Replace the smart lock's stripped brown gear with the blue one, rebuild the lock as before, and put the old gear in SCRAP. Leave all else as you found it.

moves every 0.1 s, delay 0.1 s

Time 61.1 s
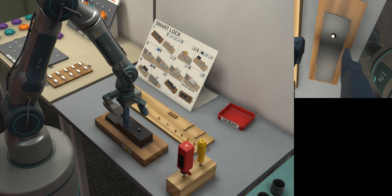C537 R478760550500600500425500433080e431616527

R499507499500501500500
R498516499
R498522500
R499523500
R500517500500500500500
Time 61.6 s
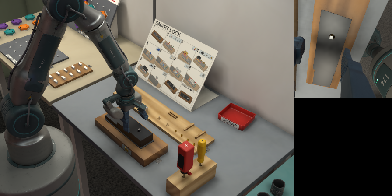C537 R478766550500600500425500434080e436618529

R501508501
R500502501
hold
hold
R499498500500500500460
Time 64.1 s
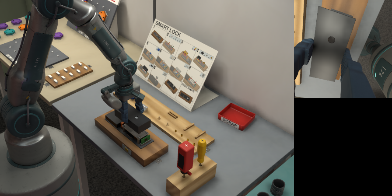C537 R476755556500600500425500434063e427614527

R471503544
R471504545
R471504544
R471504544
R470504545
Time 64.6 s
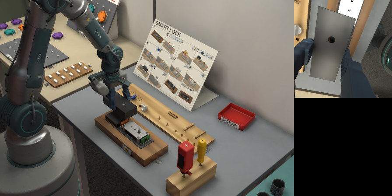C537 R461757579500600499425499434063e423615537

R471504545
R471504545
R472505544
R473510543
R475517539
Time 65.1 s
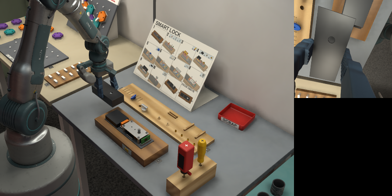C537 R446760603500600499425499434063e418619551

R481530530501501500500
R487540519
R494540509
R498532502
R500520498
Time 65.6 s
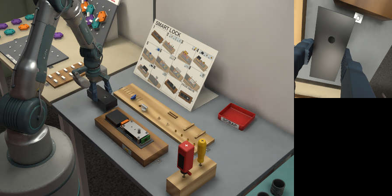C537 R439777615500600499424499435063e419630568

R500511498
hold
hold
hold
hold
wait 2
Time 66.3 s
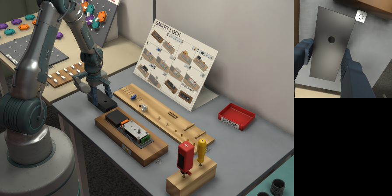C537 R439782615500600500424500435063e420634572

hold
hold
hold
hold
hold
R500499499500500500512
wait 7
R500499498
hold
R501498498
hold
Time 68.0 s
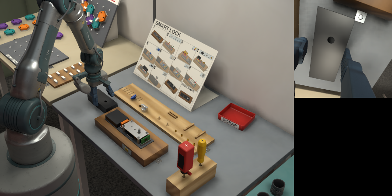C537 R439782615500600500424500435075e420634572

hold
R499498499
R498491498
R498482497
R499466498
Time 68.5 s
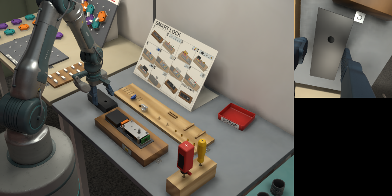C537 R439779614500600500424500435075e420633571

R500452498500500500461
R503445492
R508448484
R515460471
R521474459
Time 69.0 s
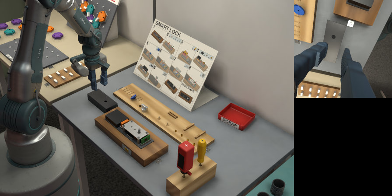C537 R441755610500600500424500435036e414620555

R524487451
R525495448
R526499447
R526500447
R526500447
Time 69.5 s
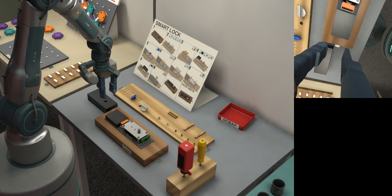C537 R454750584499600501424500435036e415613537

R526500447
R526499447
R525500447
R525500447
R526500447
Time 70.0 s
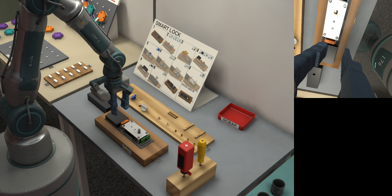C537 R467750557499600501424500435036e418611525

R526499447
R525499448
R525500448
R525500447
R526500447499500500500
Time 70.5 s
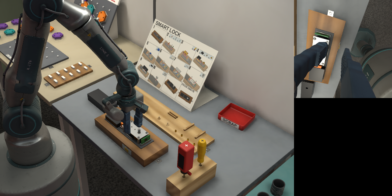C537 R481750530500600501424500435036e423611516

R526499447
R525500447
R525499448
R525499448
R525500448
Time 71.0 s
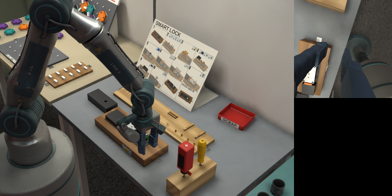C537 R495750502499600501424500435036e432614506

R526500448499500500500
R527500448500500500500
R528500448501500501500
R528500451502500502500
R531500459504500503500
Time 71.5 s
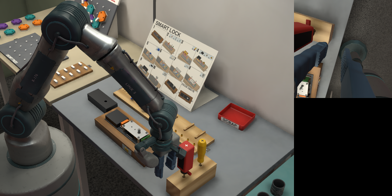C537 R510750475497600503424500435036e443620494

R535501472507500506500
R541502494511500510500
R545503515515500513500
R543503530517500515500
R537503536517500514500
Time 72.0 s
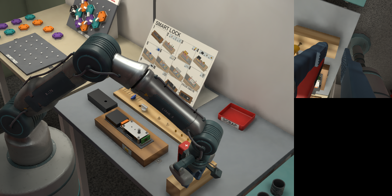C537 R531751470480596522424500435036e463639483

R526502530513500510500
R516500521509500506500
R506499510505501503500
R501499504
hold
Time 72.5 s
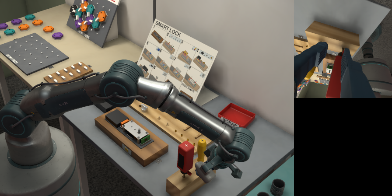C537 R542752482467587538424500435036e478659482

hold
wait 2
R498499500
R497499501
hold
hold
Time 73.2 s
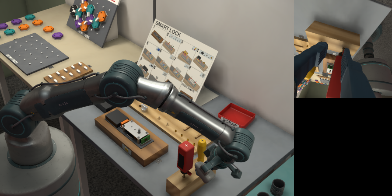C537 R541752482467586538424500435036e478659482

hold
R498508500500499500500
R496518502
R493522505500499500500
R490519507
